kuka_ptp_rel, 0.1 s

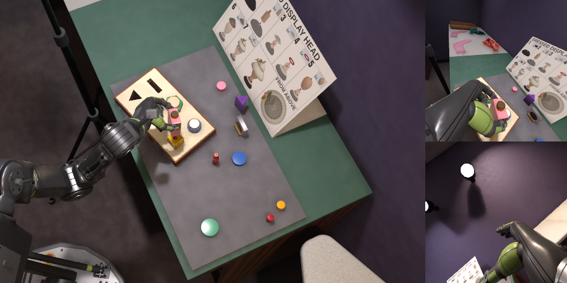R joints 22 21 11 141 -116 64 -108, 404 -118 411, 19 98 -3, 95 -18 28, 96, tips 15 -12 123, 21 106 124, 4 106 125, -13 107 122, -28 104 102. L joints 13 16 27 133 -23 -109 87, 380 499 184, 68 19 -71, 38 -92 12, 28, tips 15 -17 124, 16 -74 126, 7 -45 63, -10 -42 56, -22 -42 51. Torso joints 450. Base. Camera 511 -65 1486, -1 36 -93, 99 12 3

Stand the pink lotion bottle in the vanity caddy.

R: PTP_REL {A1 0.10, A2 0.01, A3 -0.03, A4 0.02, A5 -0.05, A6 0.06, A7 0.10}
L: PTP_REL {A1 0.66, A2 -1.60, A3 1.14, A4 -0.79, A5 -3.84, A6 0.29, A7 -0.18}
L: GRIP(12.7)
